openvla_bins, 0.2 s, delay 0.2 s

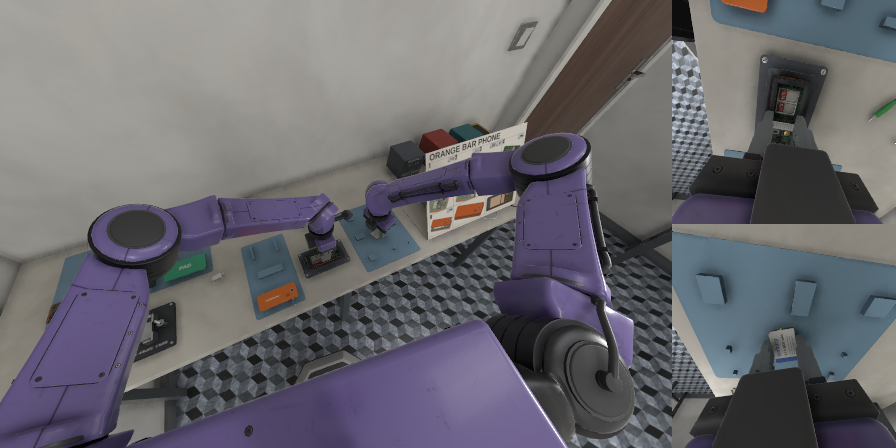R 151 24 794, 15 47 87, -66 -61 44, 33. L -40 91 717, 0 58 81, -41 -74 53, 31. Base. Head -17 54. Camera 1531, 0 -58 -81

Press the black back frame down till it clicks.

128 128 128 128 128 128 81 128 129 130 128 128 128 83 128 128 128 128 128
